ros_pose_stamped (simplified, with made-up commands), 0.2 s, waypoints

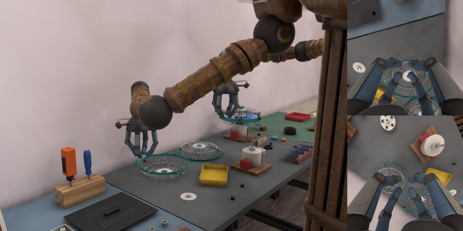R 633 14 254, -1 -1 -100, -39 92 0, 32, tips 0 -26 179, 26 0 178, 0 25 179, -26 0 178. L 596 494 133, -2 0 -100, 63 78 -1, 32, tips 0 26 179, 25 0 179, 0 -25 178, -25 0 178. Base. Camera -731 1032 653, 86 -45 -24, -47 -89 0
right_pose: {position: {x: 0.6330, y: 0.0145, z: 0.2538}, orientation: {x: 0.201, y: -0.980, z: 0.003, w: 0.005}}
right_gripper: {position: 0.0316}
right_thumb: {thumb_x: 0.0000, thumb_y: -0.0259, thumb_z: 0.1789}
right_index: {index_x: 0.0258, index_y: -0.0002, index_z: 0.1784}
right_middle: {middle_x: 0.0000, middle_y: 0.0253, middle_z: 0.1787}
right_ring: {ring_x: -0.0258, ring_y: -0.0002, ring_z: 0.1784}
left_pose: {position: {x: 0.5960, y: 0.4939, z: 0.1333}, orientation: {x: -0.332, y: -0.943, z: 0.003, w: 0.007}}
left_gripper: {position: 0.0317}
left_thumb: {thumb_x: 0.0000, thumb_y: 0.0258, thumb_z: 0.1790}
left_index: {index_x: 0.0255, index_y: 0.0000, index_z: 0.1785}
left_middle: {middle_x: 0.0000, middle_y: -0.0254, middle_z: 0.1785}
left_ring: {ring_x: -0.0254, ring_y: 0.0000, ring_z: 0.1785}
base: {forward: 0.0000, left: 0.0000, turn_left: 0.000}

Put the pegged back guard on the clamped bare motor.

right_pose: {position: {x: 0.6330, y: 0.0640, z: 0.2178}, orientation: {x: 0.243, y: -0.970, z: 0.003, w: 0.001}}
right_gripper: {position: 0.0314}
right_thumb: {thumb_x: 0.0000, thumb_y: -0.0256, thumb_z: 0.1783}
right_index: {index_x: 0.0261, index_y: -0.0002, index_z: 0.1786}
right_middle: {middle_x: 0.0000, middle_y: 0.0257, middle_z: 0.1789}
right_ring: {ring_x: -0.0261, ring_y: -0.0002, ring_z: 0.1786}
left_pose: {position: {x: 0.6232, y: 0.4872, z: 0.0999}, orientation: {x: -0.361, y: -0.933, z: 0.000, w: -0.001}}
left_gripper: {position: 0.0316}
left_thumb: {thumb_x: 0.0000, thumb_y: 0.0254, thumb_z: 0.1784}
left_index: {index_x: 0.0254, index_y: 0.0000, index_z: 0.1784}
left_middle: {middle_x: 0.0000, middle_y: -0.0254, middle_z: 0.1784}
left_ring: {ring_x: -0.0254, ring_y: 0.0000, ring_z: 0.1784}
base: {forward: -0.0002, left: 0.0001, turn_left: 0.000}
